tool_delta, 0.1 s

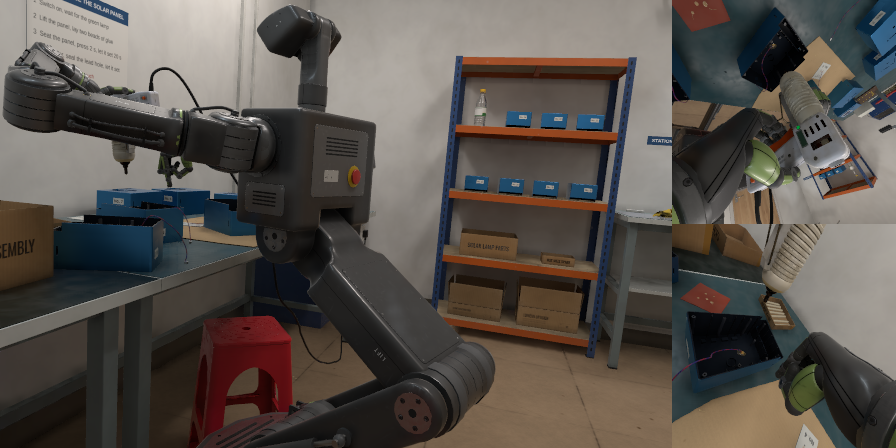R -467 96 1440, -12 99 -4, -96 -12 -25, 0, tips 21 44 80, 18 48 124, 6 43 75, -10 40 66, -22 39 60. L -511 -96 1267, 58 -20 79, -16 -98 -13, 50, tips 15 -14 125, 21 -79 126, 4 -78 125, -13 -77 122, -27 -72 109. Base. Camera 965, 1 12 99, 100 -7 0

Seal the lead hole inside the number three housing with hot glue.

R501499499500500500500t500501500i500500500m500500500r500500501l500500500 L498502500500500500485t500489499i501508499m500506499r500503500l500500500 B487494548
